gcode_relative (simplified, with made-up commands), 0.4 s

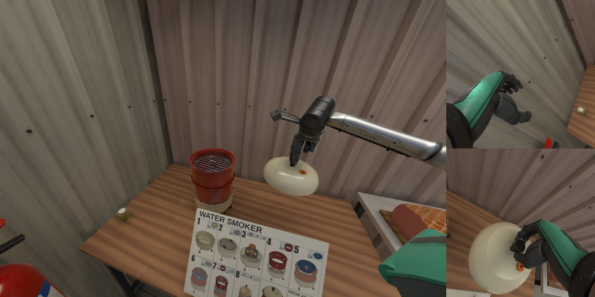R 430 -462 406, -1 2 -100, 66 -75 -2, 21, tips 12 30 124, 26 66 125, 7 66 125, -10 43 56, -22 42 51. L 560 318 613, 37 8 -92, -91 -15 -38, 58, tips 15 -10 124, 21 -83 125, 4 -83 126, -13 -84 122, -27 -86 109. Base. Head -23 26. Camera 102 -36 691, 81 -35 -47, -38 -92 1

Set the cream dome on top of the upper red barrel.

T1 G91 G1 X59.8 Y59.9 Z29.3 A0.0 B-0.1 C11.4 S6.4
T1 M100 (thumb) 1.2 -0.8 -0.2
T2 G91 G1 X0.0 Y0.0 Z0.0 A0.0 B0.0 C0.0 S57.8
